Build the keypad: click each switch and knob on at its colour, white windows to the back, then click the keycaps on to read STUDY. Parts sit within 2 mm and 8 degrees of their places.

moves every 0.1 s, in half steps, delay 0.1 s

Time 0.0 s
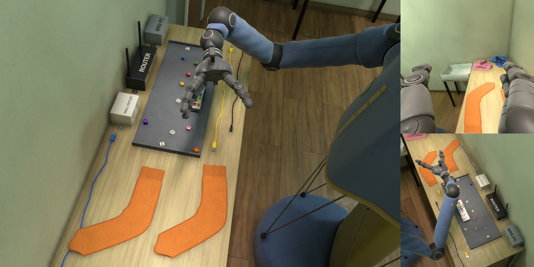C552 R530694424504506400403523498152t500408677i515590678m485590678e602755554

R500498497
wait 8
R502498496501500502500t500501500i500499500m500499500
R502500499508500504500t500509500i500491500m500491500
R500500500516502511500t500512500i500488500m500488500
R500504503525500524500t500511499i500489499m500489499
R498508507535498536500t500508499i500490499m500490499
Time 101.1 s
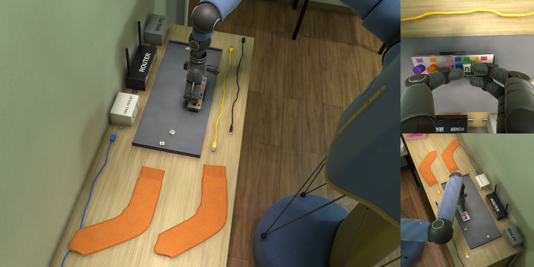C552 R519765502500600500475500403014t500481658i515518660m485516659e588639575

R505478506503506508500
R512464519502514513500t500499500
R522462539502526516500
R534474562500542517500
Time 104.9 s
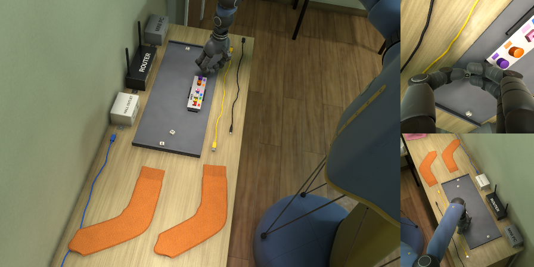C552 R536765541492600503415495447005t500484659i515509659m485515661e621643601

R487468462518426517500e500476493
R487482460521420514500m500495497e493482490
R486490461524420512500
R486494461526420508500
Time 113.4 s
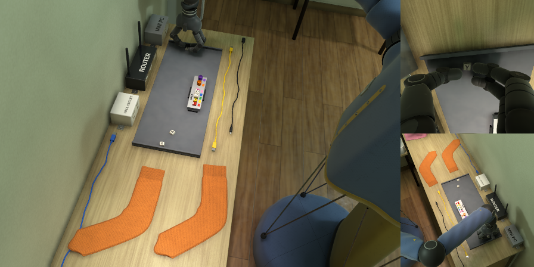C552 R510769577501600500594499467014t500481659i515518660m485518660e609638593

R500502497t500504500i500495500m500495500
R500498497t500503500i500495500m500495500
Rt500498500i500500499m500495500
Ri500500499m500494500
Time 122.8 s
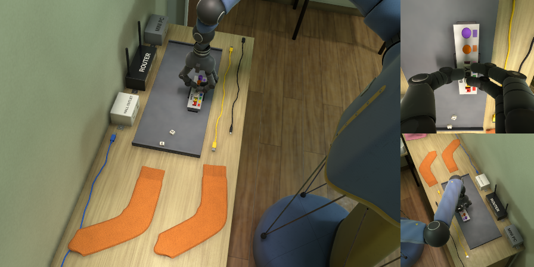C552 R522762509500600500597500475005t500484659i515515661m485509659e593631578

R500506500
R502506499
R500506497
R500504497
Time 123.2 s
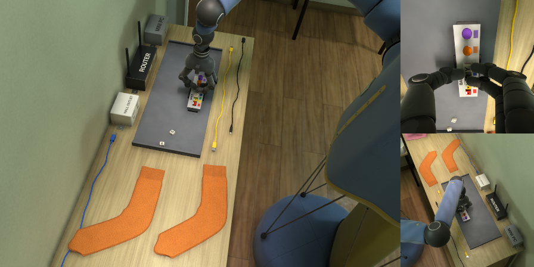C552 R522764509500600500597500475005t500484659i515515661m485509659e593633578

R500502497m500499500
hold
hold
R502504499t500506497i500491495m500497499
R499506498t500511494i500487493m500494497
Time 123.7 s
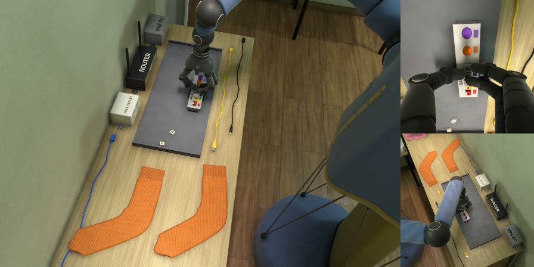C552 R521764509500600500597500475004t500485659i515515661m485508659e592633578

R499510498t500514492i500485491m500492495
R499516498
R502520499t500512493m500497498
R502524499t500513493i500484494m500499500
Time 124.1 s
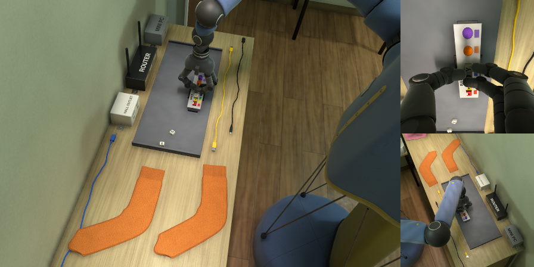C552 R521765509500600500597500475000t500486658i515517660m485501655e592634578

hold
hold
R503514498t500509496i500487497
R505508496t500503499i500495499
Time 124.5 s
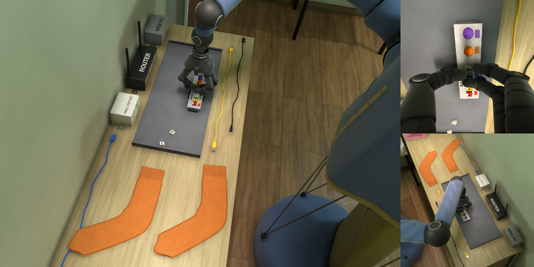C552 R521765509500600500597500475000t500487657i515518659m485501655e592634577

R505500496t500499500i500501500m500501500
R505494496t500498500i500502500m500502500
Rt500497500i500504500m500504500
R503494498t500497499i500502500m500504500
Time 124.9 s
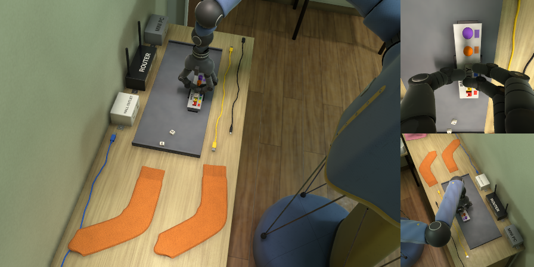C552 R521765509500600500597500475002t500486657i515518659m485502655e592634578

Rt500497500i500499500m500511502
Rt500498501i500497501m500511504
R500496497t500496502i500500501m500512504
R500490497500498503500m500509503
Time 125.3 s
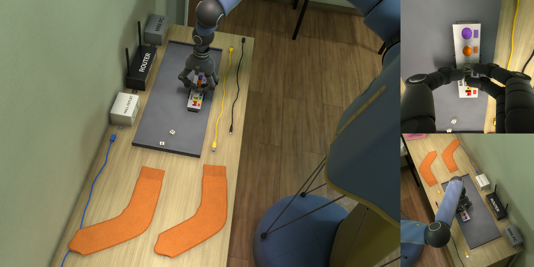C552 R522765509500600500597500475010t500482657i515519659m485511657e592634578

R500482493500498507500t500497501
R494470479501498514500i500501500m500503501
R486460461501494522500e507482500
R471464432501490524500e488480481
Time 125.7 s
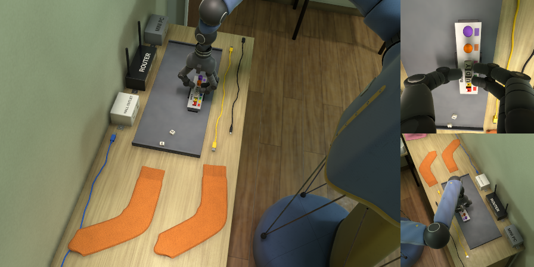C552 R520760506492600500597508477019t500479659i515520660m485520660e595630579

R457476407502486526500
R450488390504484522500
R446492385504484515500e432502426
R445496384505482506500e425500411
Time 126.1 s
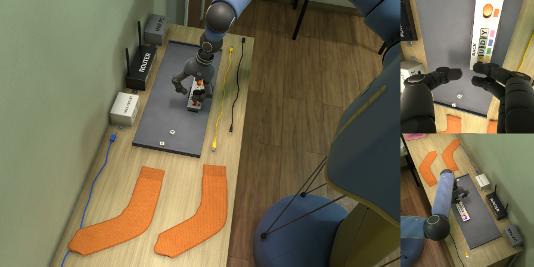C552 R510756486476597500596524488019t500479659i515520660m485520660e583628566

R445498384504482499500e424502399
R444502382503484490500e424512392
R443504388502484483500e427518387
R449516403502486476500e433522385
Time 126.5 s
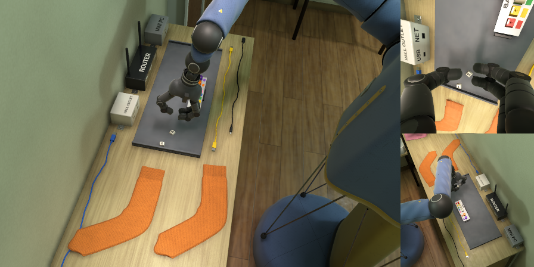C552 R498756461480598500598520501019t500479659i515520660m485520660e566629542

R460526420501488474500
R476532451502492479500
R488532474500496483500
R496524491
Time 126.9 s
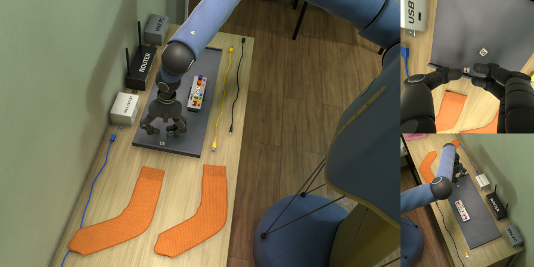C552 R491763447498600501600502509019t500479659i515520660m485520660e557636523

R500512497
R502502499
hold
hold
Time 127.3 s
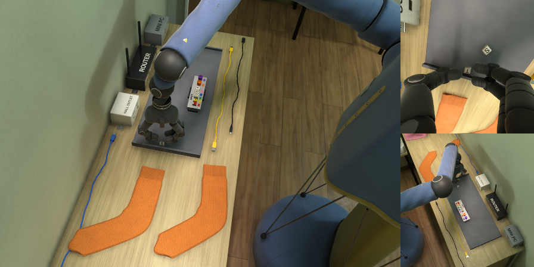C552 R490765446500600500600500509019t500479659i515520660m485520660e556637523

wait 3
R502500499
hold
hold
R502498499
hold
hold
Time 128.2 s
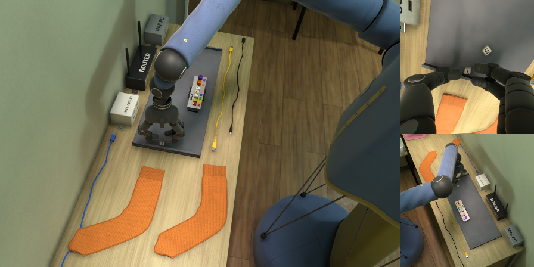C552 R490766446500600500600500509019t500479659i515520660m485520660e556637523

R503504498
R503510498
R503516498
R503518498t500505500i500496500m500496500
R502516499t500506500i500495500
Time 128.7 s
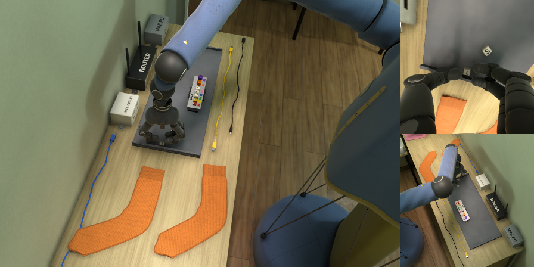C552 R491768446500600500600500509019t500479659i515520660m485520660e556639523

R502510499i500495500m500495500
R502504499t500504500i500495500m500495500
Rt500503500i500495500m500495500
Rt500498500i500495500m500501500
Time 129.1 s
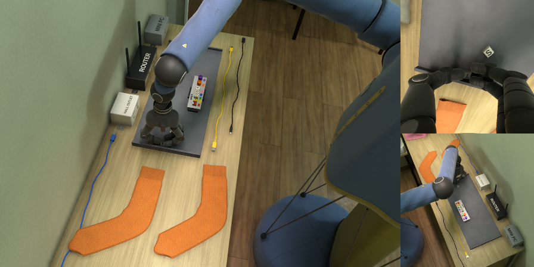C552 R491771446500600500600500509008t500484659i515515660m485516660e555641523

Ri500495500m500500499
Ri500495500
Rt500503498i500500499m500497499
Rt500504500i500498500m500497500
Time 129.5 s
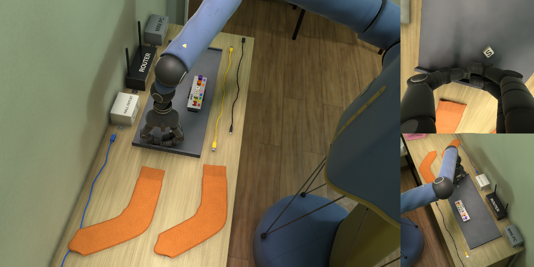C552 R491771446500600500600500509007t500482659i515509660m485515660e555641523

Rt500505500m500496500
Rt500501499i500499500m500499499
Rt500502498i500498499m500497498
R502498499
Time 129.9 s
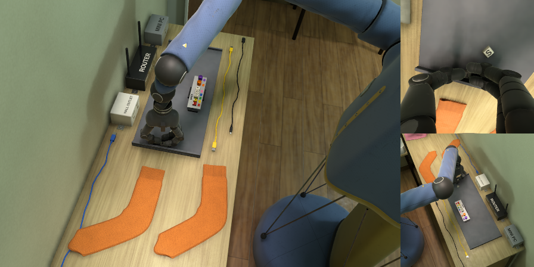C552 R491771446500600500600500509004t500484659i515507660m485515660e555641523

R504490502501504504500t500504498i500498499m500496498
R509480508500512513500
R519466526496528518500
R531458544494544519500
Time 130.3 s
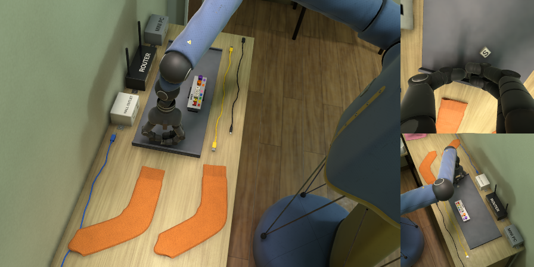C552 R493767449492600500600508498003t500485659i515505659m485516660e559639531

R540464560491562514500e545498596
R544480572489574508500e547510595
R544502575490576500500e541524584
R544520572490576493500e533540570
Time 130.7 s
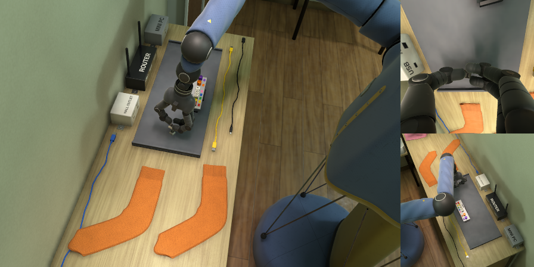C552 R501763464484599499585513448003t500485659i515505659m485516660e568640551

R537532562494568485500e521544552
R528536551497554480500e509540528
R518528531500534480500e497522502
R509516516501518484500e491500484
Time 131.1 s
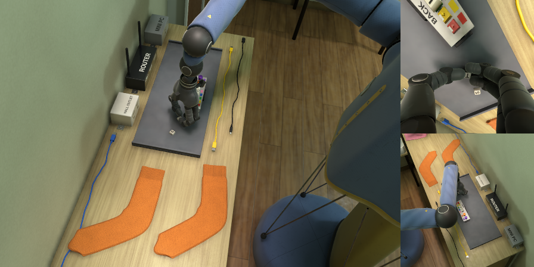C552 R508770476496600499558502418003t500485659i515505659m485516660e571647558

R503504500501506492500e492494486
hold
R502498499502500499500
hold
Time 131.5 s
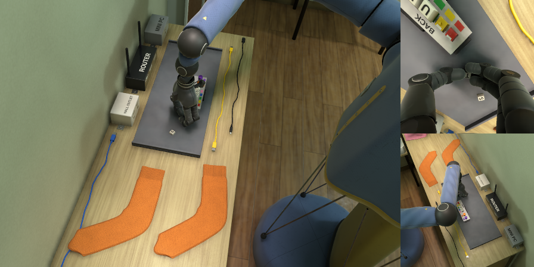C552 R509771476500600500555500417003t500485659i515505659m485516660e571645556

hold
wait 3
R499498496
hold
hold
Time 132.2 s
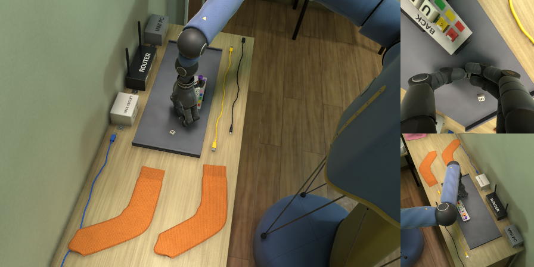C552 R508771476500600500555500417003t500485659i515505659m485516660e570645556

hold
Rt500501499m500497499
Rt500499500m500499500
Rt500498500i500502500m500502500
Rt500497500i500503500m500504500
Rt500495500i500510500m500506500
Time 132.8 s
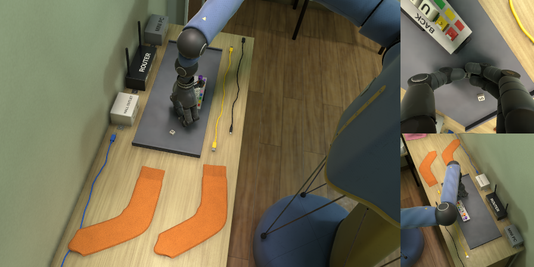C552 R508771476500600500555500417004t500484659i515505659m485515660e570645556

Rt500497500i500511501m500502500
Ri500509501
Rt500499500i500506501m500500499
R500492497500496500500
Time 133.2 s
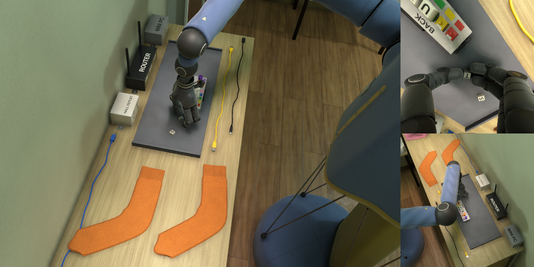C552 R508771476500600500555500417015t500480659i515516660m485520660e570645556

R500486497500486500500i500502500
R500478497500466500500
R501474494500448500500m500500501
R500478493500430500500e502466489
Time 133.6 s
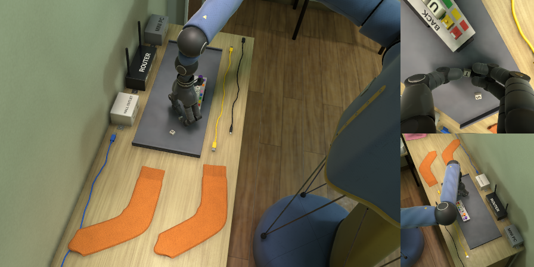C552 R508767476500600500570500428018t500479659i515519660m485520660e571641555

R500488493500418500500e499468486
R500494493500414500500e498470484
R501498494500412500500
R501498494500412500500
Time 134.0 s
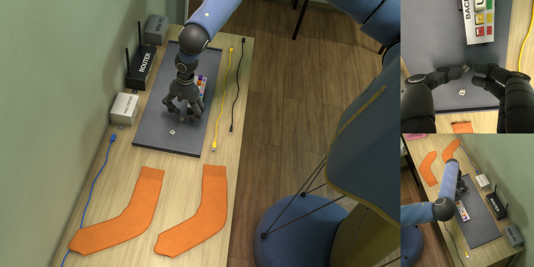C552 R508766475500600500596500474018t500479659i515519660m485520660e571635552

R500498493500416500500e497472480
R500496493500426500500
R501496494500442500500
R500498497500464500500
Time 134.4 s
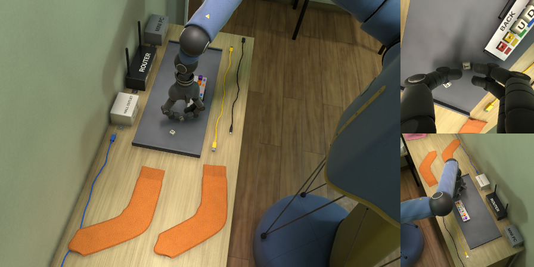C552 R508766474500600500592500540018t500479659i515519660m485520660e570628548

R500498497500482500500
hold
hold
hold
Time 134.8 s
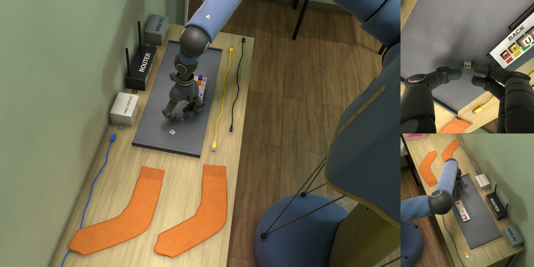C552 R508766474500600500586500551018t500479659i515519660m485520660e570627547

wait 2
R500504497
R502510499
R502516499
R500518497t500505500i500496500m500495500
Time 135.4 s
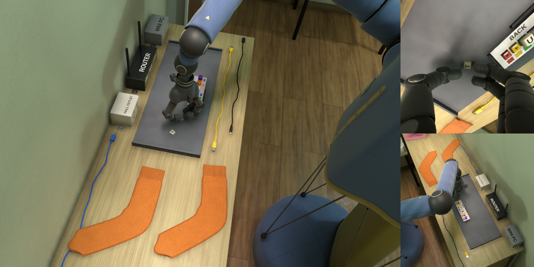C552 R508767474500600500586500551018t500479659i515519660m485520660e570628547

R502516496i500495500
R502510496t500505500m500494500
Rt500504500i500495500m500494500
Rt500503500i500495500m500494500
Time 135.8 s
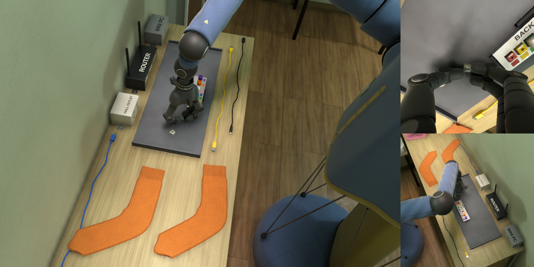C552 R508771474500600500586500551009t500484659i515515660m485515661e569631547

R502498499t500498500i500500499m500494500
Rt500501499i500498499m500499499
Rt500503497i500497498m500500498
Rm500500499
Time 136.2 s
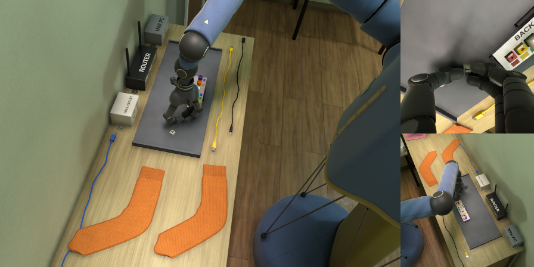C552 R508771474500600500586500551006t500484659i515515660m485509660e569631547

R500498497t500504498m500499499
Ri500496499
R502498499501500502500
R504490502501504504500i500495498
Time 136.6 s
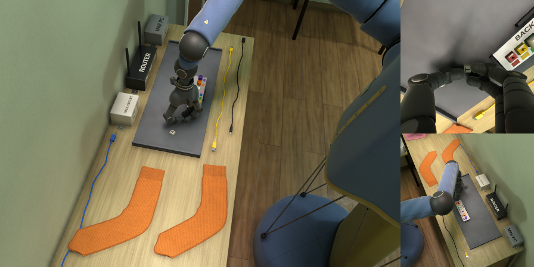C552 R508771474500600500586500551005t500484659i515515660m485509659e569631547

R508480507502512509500
R516464525500528513500
R527454542498546511500e547482562
R534460559495564506500e553490570
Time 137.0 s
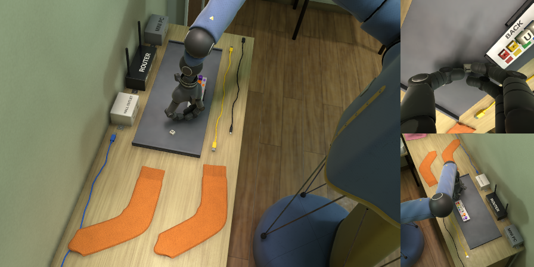C552 R510767476494600500591505542005t500485659i515515661m485509659e573629552

R538474567494574502500
R533490560496566495500
R526500551497554490500
R514502529498536487500
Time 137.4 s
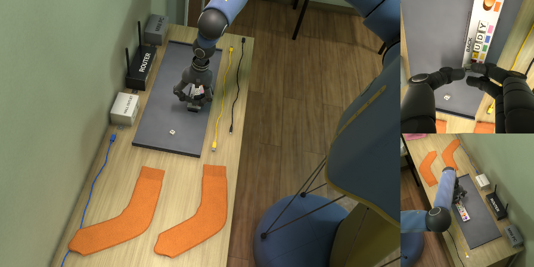C552 R517761490492600500599508493005t500485659i515515661m485509659e584628567

R508500514499518488500
R504498502501506494500
hold
R500498497502500499500
